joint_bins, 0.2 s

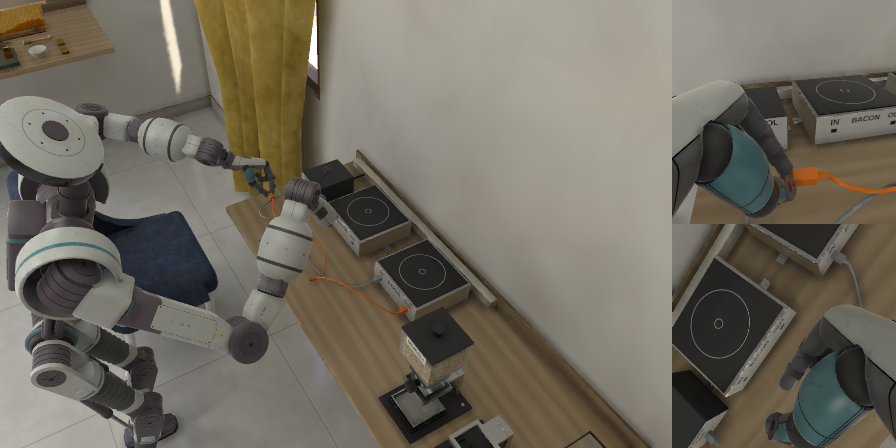R joints 67 13 -34 99 44 -99 122, 767 85 236, 8 85 -52, 46 -49 -74, 16, tips 22 33 153, 23 84 155, 9 55 93. L joints 33 75 -30 121 38 -34 78, 656 332 129, 28 -48 -83, -95 -24 -18, 0, tips 20 -47 152, 25 -69 154, 9 -56 79. Torso joints 506. Base. Camera 328 -1290 1561, 24 67 -70, 94 -34 0

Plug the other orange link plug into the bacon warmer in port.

146 126 110 108 159 141 130 33 128 128 128 128 128 128 128 128 128 154 122 115 117 160 143 87 1 128 128 128 128 128 128 128 128 128 128 128 128 128
